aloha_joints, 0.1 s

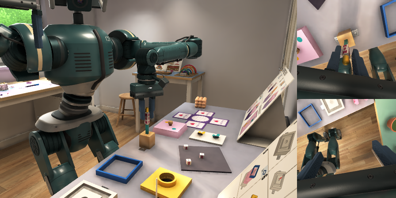R joints 22 127 11 122 -41 98 -149, 254 -330 1195, 0 0 -100, 0 -100 0, 110. L joints 93 29 -96 125 -91 85 73, 318 60 941, 1 0 -100, -40 -92 0, 25. Torso joints 387. Base. Camera 780 -523 1199, -59 76 -26, 79 62 0
[1.621, 0.498, -1.669, 2.190, -1.588, 1.483, 1.280, 0.23, 0.390, 2.223, 0.191, 2.127, -0.715, 1.711, -2.592, 1.00, 0.387, 0.000, 0.000, 0.000]

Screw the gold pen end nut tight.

[1.642, 0.496, -1.654, 2.185, -1.554, 1.493, 1.651, 0.23, 0.390, 2.226, 0.194, 2.122, -0.712, 1.714, -2.594, 1.00, 0.386, 0.000, 0.000, 0.000]
